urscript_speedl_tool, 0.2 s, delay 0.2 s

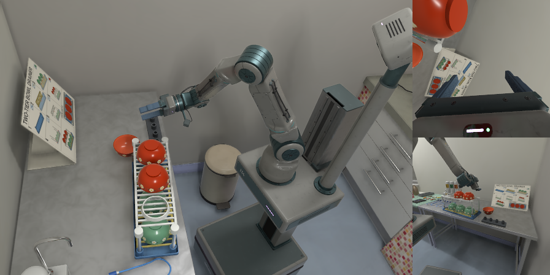R -133 927 978, -92 19 -33, 2 -83 -55, 110. Base. Camera 2047, 8 72 69, 99 -11 0

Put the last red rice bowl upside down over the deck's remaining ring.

speedl(in_tool([0.022, -0.192, 0.005, -0.26, 0.50, -1.08]), a=5)
rq_move(0)
set_base([0.000, 0.000, 0.00])
